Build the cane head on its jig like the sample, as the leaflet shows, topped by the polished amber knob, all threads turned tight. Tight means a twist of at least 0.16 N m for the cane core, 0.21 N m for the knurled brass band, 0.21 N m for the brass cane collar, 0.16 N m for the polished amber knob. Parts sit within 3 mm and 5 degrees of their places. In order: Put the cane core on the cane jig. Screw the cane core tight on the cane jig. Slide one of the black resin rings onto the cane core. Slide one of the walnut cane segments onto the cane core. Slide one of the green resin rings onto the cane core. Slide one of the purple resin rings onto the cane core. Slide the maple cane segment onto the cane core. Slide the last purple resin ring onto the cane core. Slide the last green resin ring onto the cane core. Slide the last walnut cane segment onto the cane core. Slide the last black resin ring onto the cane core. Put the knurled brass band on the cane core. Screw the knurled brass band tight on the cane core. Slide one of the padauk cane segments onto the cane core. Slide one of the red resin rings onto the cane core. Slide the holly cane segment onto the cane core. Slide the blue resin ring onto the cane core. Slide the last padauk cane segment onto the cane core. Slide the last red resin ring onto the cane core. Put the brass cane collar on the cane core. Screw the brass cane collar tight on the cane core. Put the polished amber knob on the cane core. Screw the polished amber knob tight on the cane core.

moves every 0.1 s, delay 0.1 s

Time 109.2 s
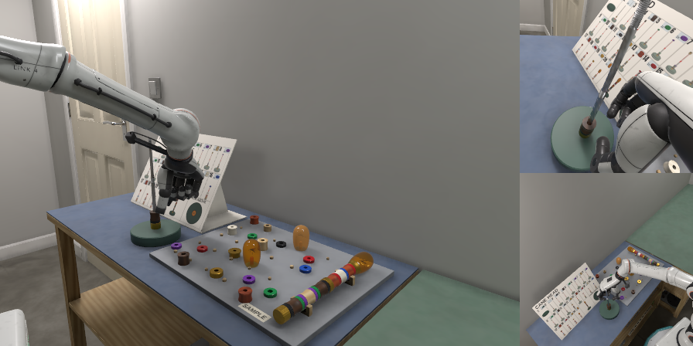C514 R435584492474597501504500600022t524536654i524597656m509562605r486557593l470556583e387488388

R538496458m500500501
R538499454500501500500
R538500453
R539500452499501501500
R538500453
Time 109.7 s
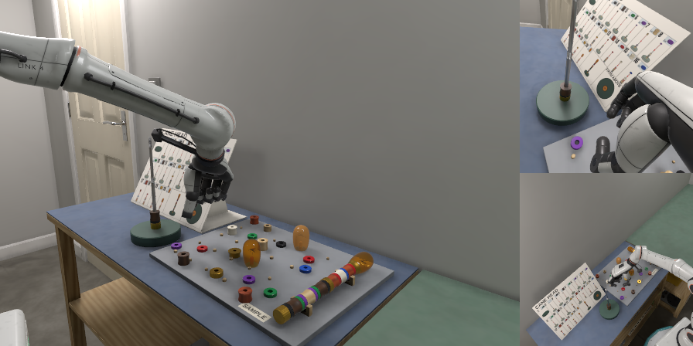C514 R457580471474597503505498600022t524536654i524597656m509562606r486557593l469555584e393489384

R538500453498501500500
R538500453
R538500453
R538501454499501500500
R538500454
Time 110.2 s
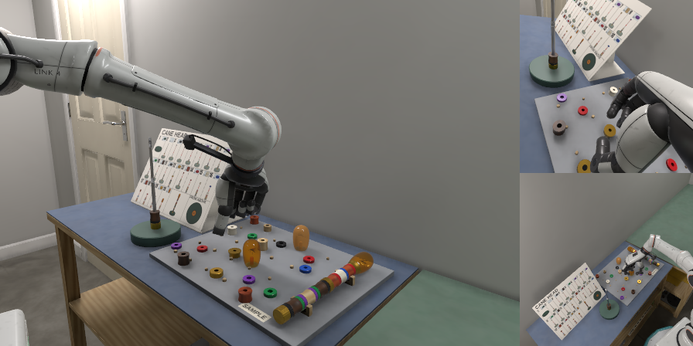C514 R479580445474596503507499600022t524536654i524597656m509562606r486557593l469555584e404492381

R538500454
R538501454
R532508461499501500500
R524517470
R515526481
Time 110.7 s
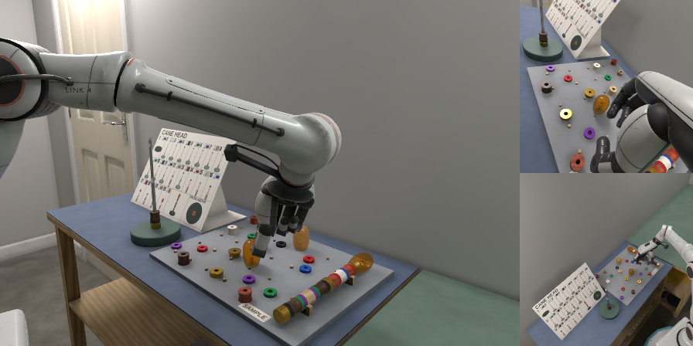C514 R500582422474596503509499600022t524536654i524597656m509562606r486557593l469555584e419500376

R507533490
R501533497
R499530499
R499520500
R499508500
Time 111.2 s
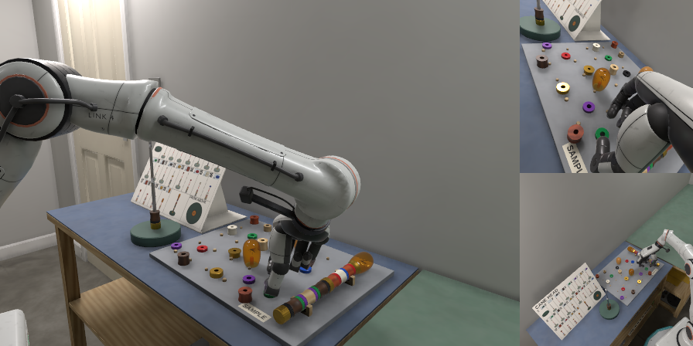C514 R505598416473596503509500600022t524536654i524597656m509562606r486557593l469555584e426505374

hold
R499499500
hold
hold
hold
R498499501
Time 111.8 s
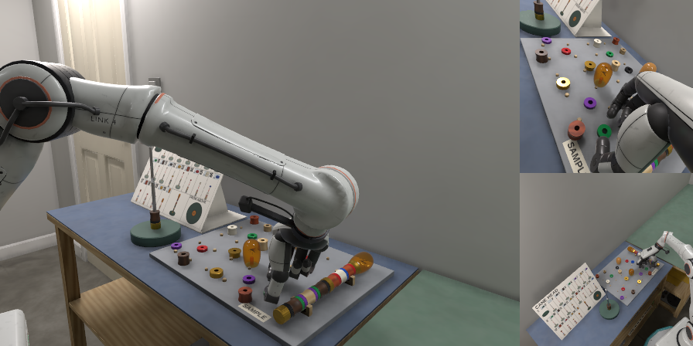C514 R505601416474597502509500600022t524536654i524597656m509562606r486557593l469555584e427506374

hold
hold
hold
R501503499t501505500i500495500
R502506499
R501507499
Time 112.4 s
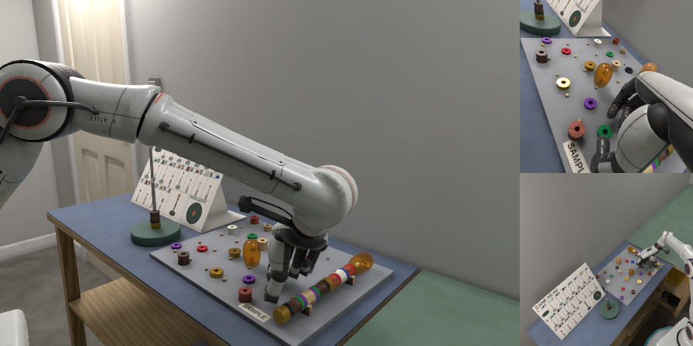C514 R505601417474597502509500600021t524537654i524596656m509562606r486557593l469555584e427506375

R499506499i500495500
Ri501495500
R499501500t500501500
Rt500503500i501495500
Rt500503500i500495500
